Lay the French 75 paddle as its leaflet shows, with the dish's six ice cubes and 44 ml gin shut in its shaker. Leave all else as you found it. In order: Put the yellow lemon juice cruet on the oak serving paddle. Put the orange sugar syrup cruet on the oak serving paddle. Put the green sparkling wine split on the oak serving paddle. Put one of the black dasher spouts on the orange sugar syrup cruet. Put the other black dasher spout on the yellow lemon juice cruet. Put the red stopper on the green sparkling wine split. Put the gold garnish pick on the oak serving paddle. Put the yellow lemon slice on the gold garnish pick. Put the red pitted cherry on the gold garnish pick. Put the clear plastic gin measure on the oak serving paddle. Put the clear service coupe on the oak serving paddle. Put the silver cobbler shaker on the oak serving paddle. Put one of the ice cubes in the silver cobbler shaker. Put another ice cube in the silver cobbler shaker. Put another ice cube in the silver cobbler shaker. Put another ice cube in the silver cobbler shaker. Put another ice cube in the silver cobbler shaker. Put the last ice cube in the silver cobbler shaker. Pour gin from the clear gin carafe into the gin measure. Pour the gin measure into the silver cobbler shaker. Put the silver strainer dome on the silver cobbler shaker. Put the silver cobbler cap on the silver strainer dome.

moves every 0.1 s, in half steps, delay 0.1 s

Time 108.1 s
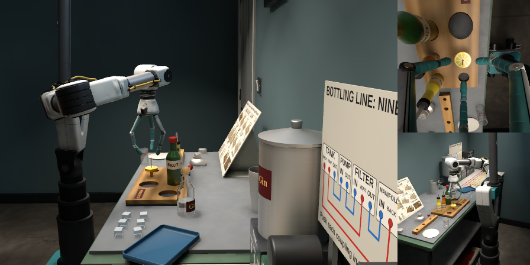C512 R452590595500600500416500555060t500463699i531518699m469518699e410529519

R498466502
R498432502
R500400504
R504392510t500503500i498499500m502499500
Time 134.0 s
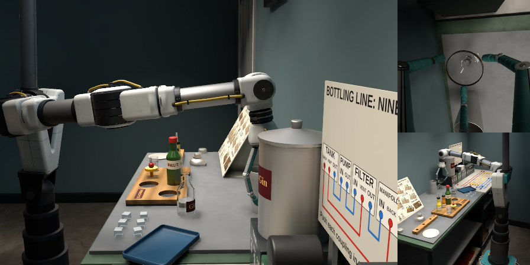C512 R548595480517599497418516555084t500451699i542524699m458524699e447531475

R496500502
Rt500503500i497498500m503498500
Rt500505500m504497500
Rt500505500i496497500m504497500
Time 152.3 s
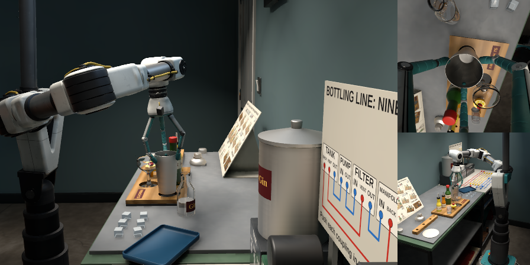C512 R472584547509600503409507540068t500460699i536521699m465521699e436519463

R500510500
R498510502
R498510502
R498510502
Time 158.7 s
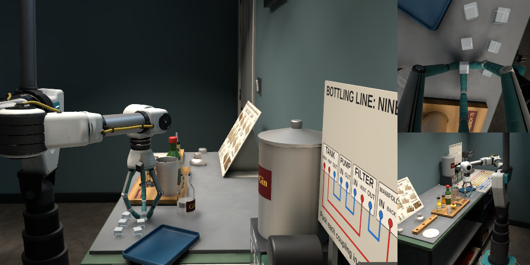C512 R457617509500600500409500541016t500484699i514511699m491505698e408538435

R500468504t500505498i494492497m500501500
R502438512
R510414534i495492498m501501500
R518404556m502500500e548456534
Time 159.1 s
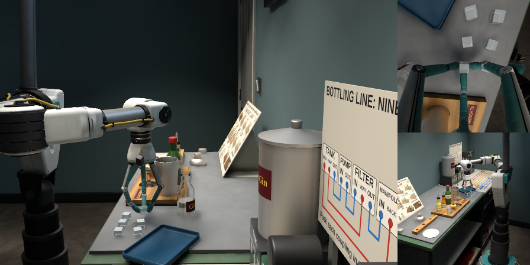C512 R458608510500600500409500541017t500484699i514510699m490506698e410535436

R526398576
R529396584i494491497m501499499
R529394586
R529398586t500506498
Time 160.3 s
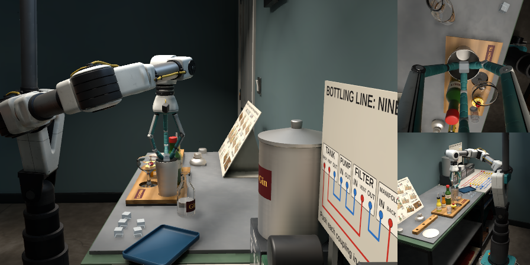C512 R472583548500600500409500541017t500484699i515509699m491506697e439519467

Rm501499500
hold
hold
Rt500506498i494492497
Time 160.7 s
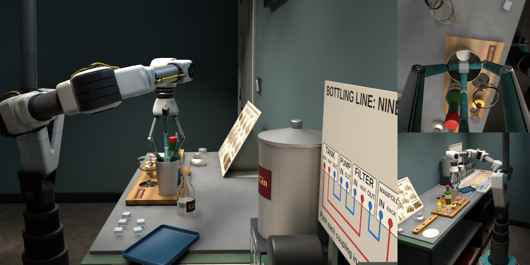C512 R472584548500600500409500541017t500484699i515509699m491505698e439520467

Rt500502499i498497499m500500499
Rt500499500i501500500m499500500
Rt500499500i501501500m499501500
Rt500498500i501501500m498501500
Rt500498500i502501500m497502500
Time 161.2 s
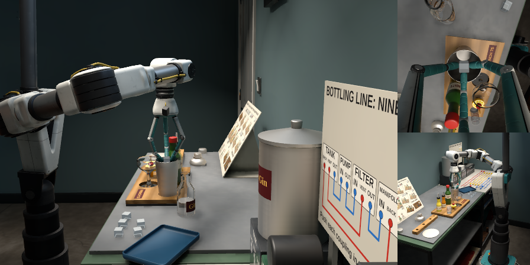C512 R472584548500600500409500541020t500482699i516510699m490506698e439520467

Rt500498500
Rm495503501
R498494502t500499500m495503501
R498470502m495503501
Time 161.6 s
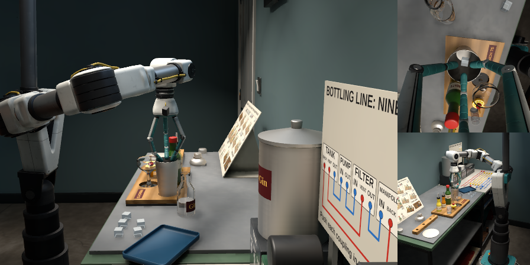C512 R472584548500600500409500541026t500479699i518511699m486509698e439519467

R496446498t500497500i503501500m495503501
R490438478t500496500m495502501
R482450452498496500500i503501500m497502501
R474482420500494500500
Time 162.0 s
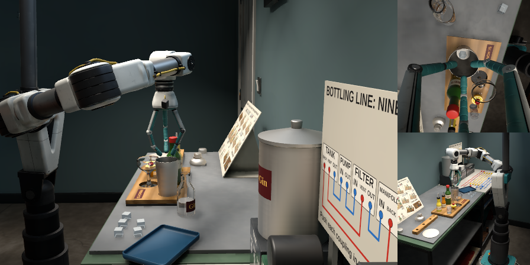C512 R472576546500600500409500541035t500476699i521512699m479512699e436516464

R469516400500492500500
R465546392500492500500
R465562396498492500500e423546412
R467570400498492500500e420546422
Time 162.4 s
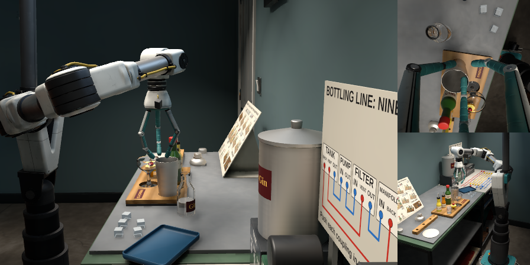C512 R466580528500600501407500537037t500475699i522512699m479513700e424523449

R469572404498492500500e414548425
R469574404500492500500e410546431
R469574404500492500500
R469572408500492500500
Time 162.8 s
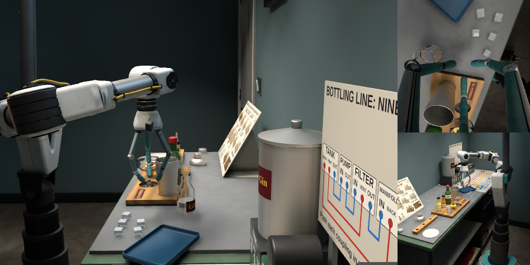C512 R461593510500600500405500532037t500475699i522512699m479513700e409530436

R473570416498492500500
R480566442
R488558468
R494538490
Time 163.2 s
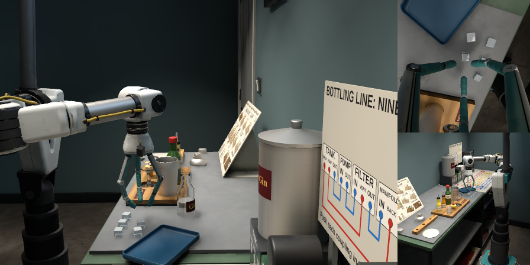C512 R457606496500600500404500528037t500475699i522512699m479513700e397537430

hold
R498502502500500500500
hold
hold
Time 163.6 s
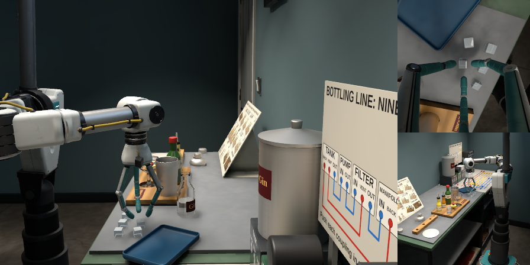C512 R456610495500600500404500528037t500475699i522512699m479513700e397537430

R502510502500502500500t500501500i499499500m501499500
R504524502500506500500t500503500i495497499m506496499
R504534502t500501500i499499500m501499500
R502534502t500502500i496498499m504498499
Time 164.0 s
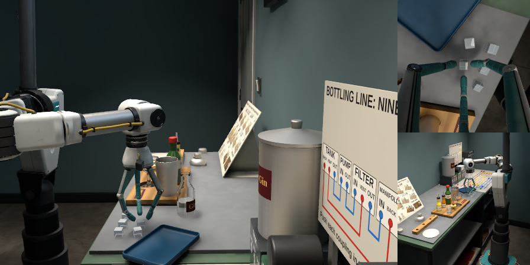C512 R457613495500600500405500530030t500477699i519511699m482510699e397538430

R500522504t500499500i502501500m497502500
Rm498501500
Ri502501501
Rt500502501i498499501m502499501
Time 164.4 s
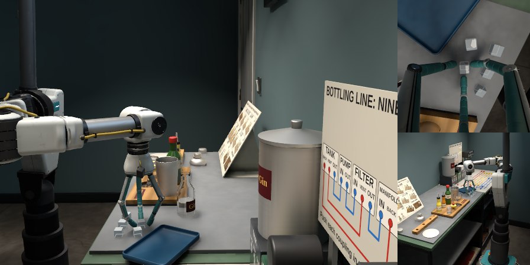C512 R457617496500600500405500530034t500476699i520511699m480511699e398539430

Rt500508500i493496500m503498500
Rt500505500i495498500m504498500
Rt500505500i495498500m505497500
Rt500499500i500499500
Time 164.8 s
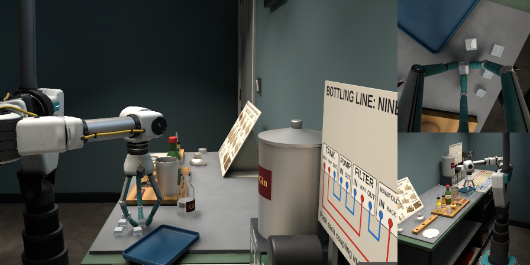C512 R457617496500600500405500530024t500482700i516510700m485509699e398539430

Rt500501499i498498499m501499499
Rt500506498i493495497m505497498
Rt500511497i488492496m509495496
R498492502
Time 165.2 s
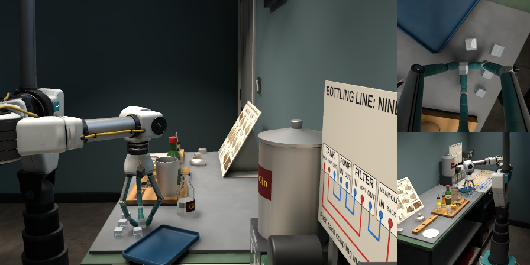C512 R457617496500600500405500530018t500483699i514510699m489506698e398539430

R498468504i490491496
R500442512t500507498i493490497m501500500
R508422538t500506498i495490497m498501501
R516416566e556462528
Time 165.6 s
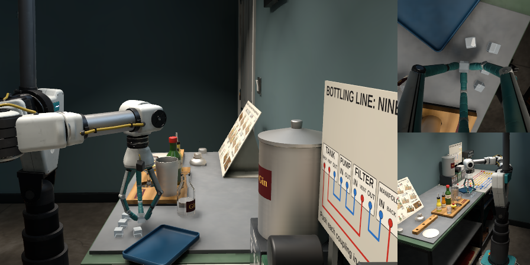C512 R458609498500600500405500530016t500484699i513511699m491505697e400537431

R523416588i496490497m500501500
R525414598m502499499
R525416602
R527414602
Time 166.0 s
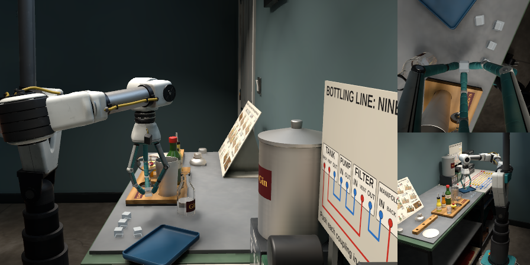C512 R463594514500600500405500530016t500483699i514510699m491505697e415529440

R525416602i493491497m502499499
R525418602
R525434604i493490497e568458576
R527452604t500507498i492490497e562462576
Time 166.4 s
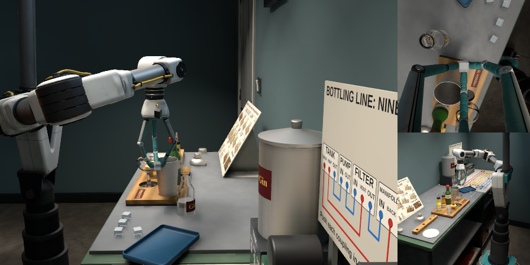C512 R468580532500600500405500530016t500483699i514510699m492505696e429521454

R525482598m502499500
R521506584i492490496
R514532558
R506542532t500508498i492489496
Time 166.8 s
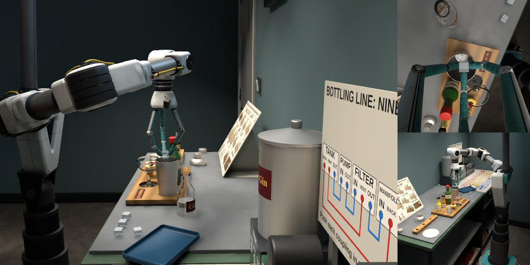C512 R472580547500600500405500530016t500483699i514509699m492505697e439518466

R500532512m503498499
R498516504
Ri491489496
hold
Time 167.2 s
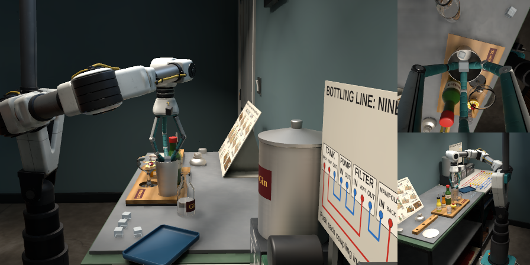C512 R472584548500600500405500530015t500483699i514509699m493504697e440520467

hold
Rt500506498i494492497m502499499
Rt500502499i498497499m501500499
Rt500499500i501500500m499500500
Rt500499500i501501500m499501500
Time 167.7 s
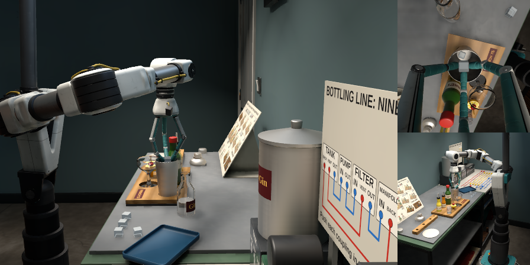C512 R473584548500600500405500530017t500482699i515510699m492504697e440520467

Rt500498500i501501500m498501500
Rt500498500i502501500m497502500
Rt500497500i503501500
Rt500498500m494503501
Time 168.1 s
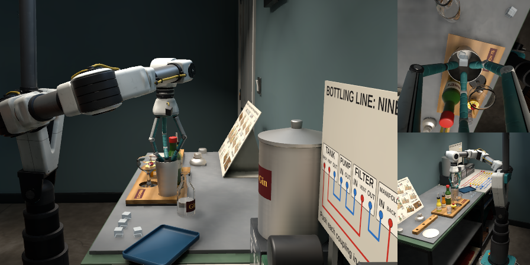C512 R473584548500600500405500530023t500479699i517511700m489506697e440520467

R498494502m494504502
R498472502m494504502
R496448500m496502502
R484438486
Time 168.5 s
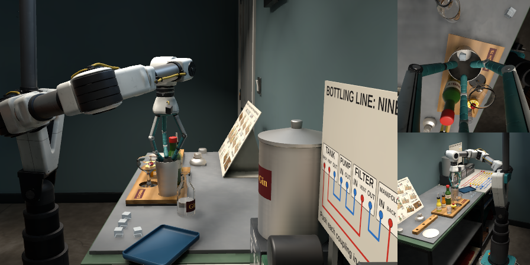C512 R473580548500600500405500530030t500478699i519512700m483510699e439519467

R470448466t500497501i503501500m496502501
R454480440t500497500m497502500
R444514422500498500500
R441546416e431530414
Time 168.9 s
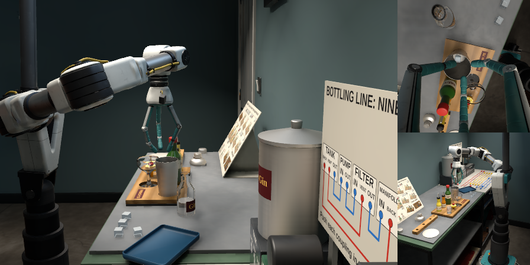C512 R466576539500600500405500530036t500475699i521513700m479512700e432518458

R440564418e428538420
R442572422498498500500
R442574424
R444574424500498502500
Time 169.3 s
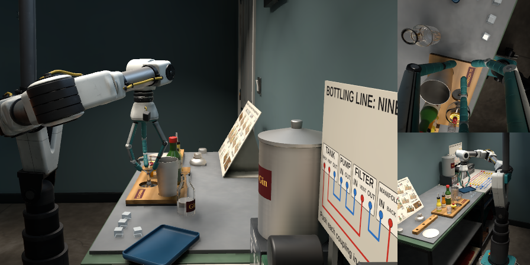C512 R456588524501600500404501529037t500475699i522513700m479512700e419525444

R444574424500498502500
R448572428
R452570438498498500500
R466566460
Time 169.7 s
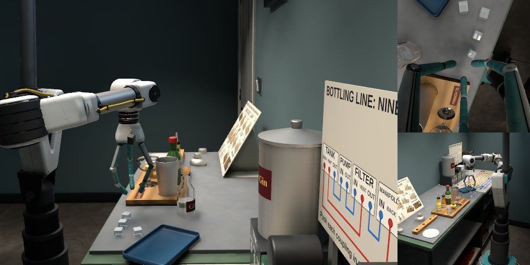C512 R447602511500600500404500528037t500475699i522513700m479512700e404534433

R480556480
R494536494500498500500
hold
R498502502
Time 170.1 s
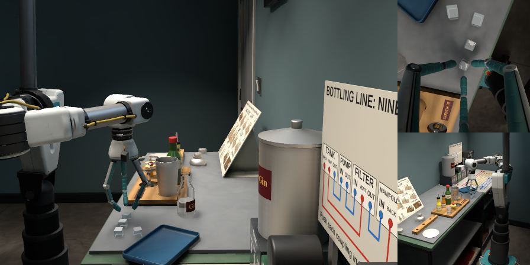C512 R445610508500600500404500527037t500475699i522513700m479512700e400537431

hold
hold
R498512504500510500500t500502500i496498499m503498499
R498524506500520500500t500506498i491495497m509495497
R498534506500518500500t500501500i498499500m502499500
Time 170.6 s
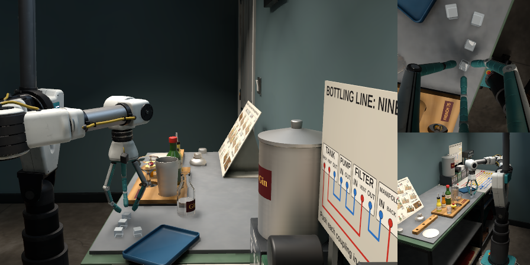C512 R445612508500600500405500532029t500478699i518510698m482510698e400538431

R500534504i503501501m497502501
R498522502500504500500m495503502
R498510502
hold
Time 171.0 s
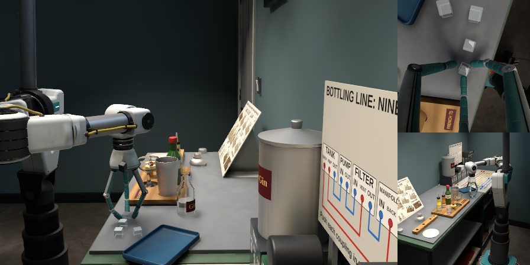C512 R445617508500600500407500536033t500477699i520511699m480512700e401539432

Rt500502500i498499500m503499500
Rt500507500i496498500m505497500
Rt500504500i496498500
Rt500504500i496498500m504497500
Rt500504500i496498500m504497500
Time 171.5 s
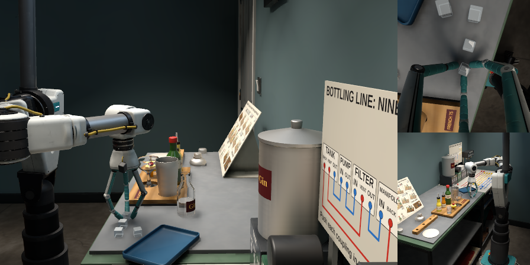C512 R445617508500600500407500536024t500482699i517509699m484509700e401539432

Rt500501500i497499499m503498499
Rt500504498i492496497m508496496
Rt500506497i489494495m512494495
R498494502
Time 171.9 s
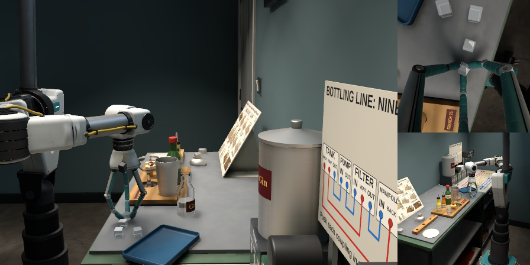C512 R445617508500600500407500536019t500485698i516508699m485507699e401539432

R500470504i488496497m511497497e496486500
R504444510t500501500i488498497m512498497
R516424528i488499497
R530418548m513498496
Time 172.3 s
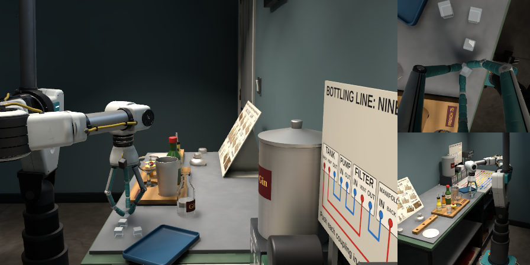C512 R445611509500600500407500536016t500489697i515506699m485505699e403536433

R542414564i487499496
R548412572t500502500i490497497m511497497
R550412576e576452556
R550412576
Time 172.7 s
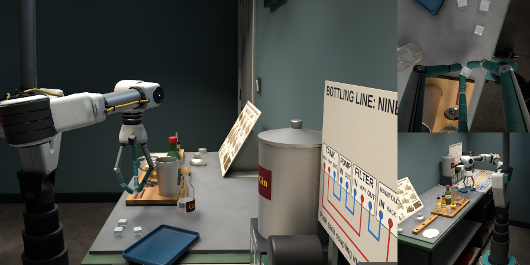C512 R453596520500600500407500536016t500489697i515506699m485505699e417529442

R552412578
R552416578i489498497
R554434580
R554458582
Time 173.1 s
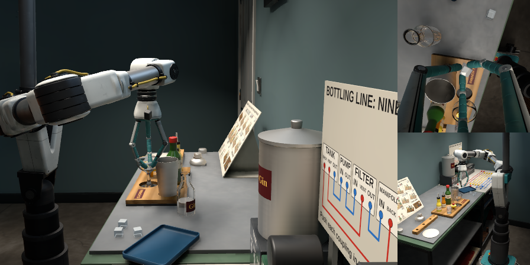C512 R462581533499600500407499536015t500489697i515505699m485505699e430520455

R550488576
R544512566
R528532544
R514540526500500498500
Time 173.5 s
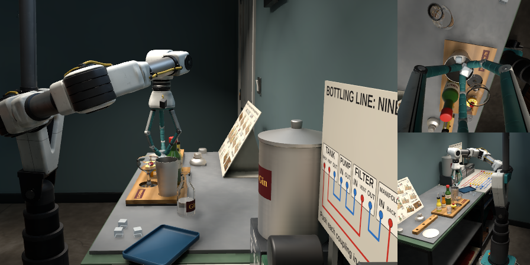C512 R472579546499600500407499536015t500489697i515505699m485505699e439519466

R502530510e502512498
R498514504e500500496
R498502502i489499497e498500496
hold
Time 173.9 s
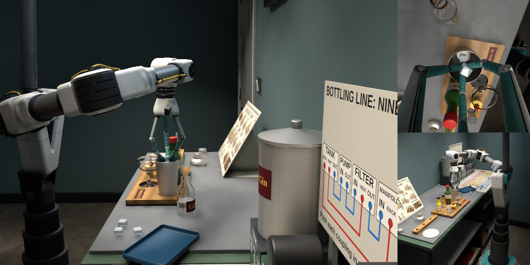C512 R473584548500600500407500536015t500489697i515506699m485505699e439520467

hold
Ri492498497m509498497
Rt500501500i497499499m503500499
Rt500499500i501500500m499500500
